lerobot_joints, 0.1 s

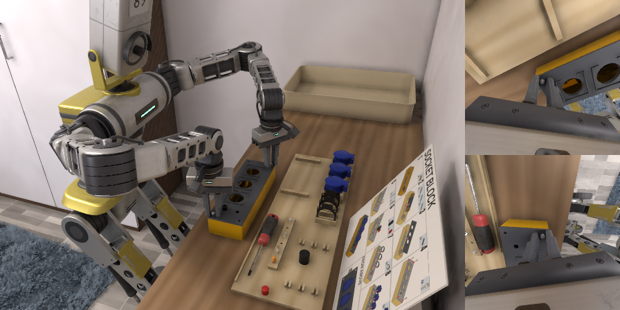R joints 112 38 -112 124 -81 74 157, 341 -118 70, 0 0 -100, -97 -25 0, 16. L joints 102 41 -104 107 -83 82 -157, 423 156 69, 0 0 -100, -65 -76 0, 16. Torso joints 319. Base. Camera 675 -836 707, -31 80 -51, 94 34 -4
{"right_j1.pos": 111.5, "right_j2.pos": 37.8, "right_j3.pos": -112.1, "right_j4.pos": 124.4, "right_j5.pos": -80.6, "right_j6.pos": 73.7, "right_j7.pos": 157.3, "right_grip.pos": 14, "left_j1.pos": 101.9, "left_j2.pos": 41.5, "left_j3.pos": -104.0, "left_j4.pos": 107.3, "left_j5.pos": -83.1, "left_j6.pos": 81.7, "left_j7.pos": -156.5, "left_grip.pos": 14, "t1.pos": 319.4, "forward.pos": 0.0, "left.pos": 0.0, "turn_left.pos": 0.0}

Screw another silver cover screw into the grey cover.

{"right_j1.pos": 112.2, "right_j2.pos": 37.8, "right_j3.pos": -112.3, "right_j4.pos": 124.5, "right_j5.pos": -80.1, "right_j6.pos": 73.6, "right_j7.pos": 145.6, "right_grip.pos": 14, "left_j1.pos": 102.5, "left_j2.pos": 41.5, "left_j3.pos": -104.1, "left_j4.pos": 107.4, "left_j5.pos": -82.6, "left_j6.pos": 81.8, "left_j7.pos": -145.1, "left_grip.pos": 14, "t1.pos": 318.0, "forward.pos": -0.1, "left.pos": 0.0, "turn_left.pos": 0.0}
